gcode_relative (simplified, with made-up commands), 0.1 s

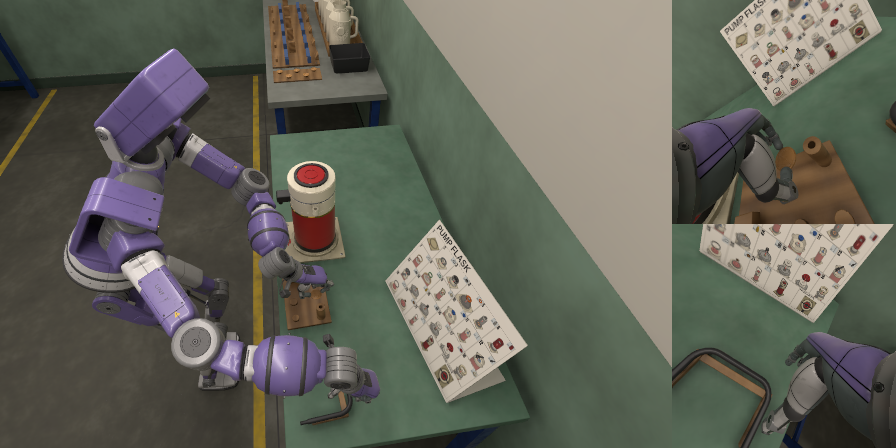R 533 -499 116, -34 -2 -94, 94 7 -34, 60, tips 15 -4 124, 15 97 126, 7 44 74, -10 40 66. L 479 -174 72, 0 0 -100, -98 -21 0, 18, tips 17 -23 107, 17 -68 108, 6 -45 65, -10 -42 58. Base. Camera 448 -817 1122, 10 66 -75, 99 -14 0

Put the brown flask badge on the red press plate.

T1 G91 G1 X0.0 Y0.0 Z0.0 A0.0 B0.0 C0.0 S59.3
T2 G91 G1 X0.5 Y0.6 Z23.9 A0.1 B0.1 C-1.5 S3.0
